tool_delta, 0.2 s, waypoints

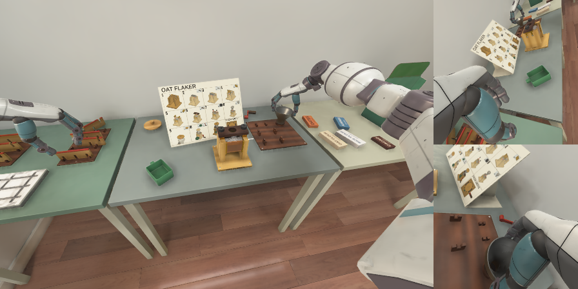R 385 469 827, 0 100 0, -85 0 52, 92, tips 22 0 153, 30 112 155, 6 113 155. L -487 341 387, 0 100 0, -65 0 -76, 48, tips 21 -24 153, 30 -92 155, 6 -92 154. Base. Head -30 41. Camera 564, 0 66 75, 100 0 0

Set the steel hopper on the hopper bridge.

R506502481500500500485t500514501i500491501m500495500 L500500500t500500500i500500500m500501500 B500500500
